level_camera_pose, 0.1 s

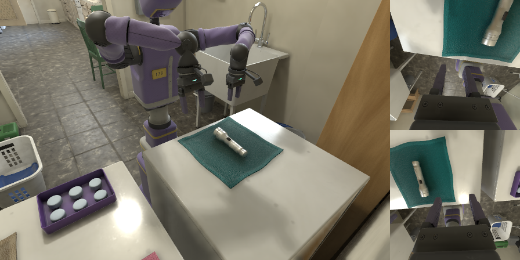R 2 337 577, 13 97 -19, -80 -1 -60, 54. L 169 420 809, 0 100 -1, -79 0 -61, 34. Camera 570, 1 59 80, 100 -2 0
R500584394513597481420499440054 L542605452500600499421500439034

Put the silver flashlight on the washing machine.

R509592402519595474420500440054 L540615459500600500422500438034
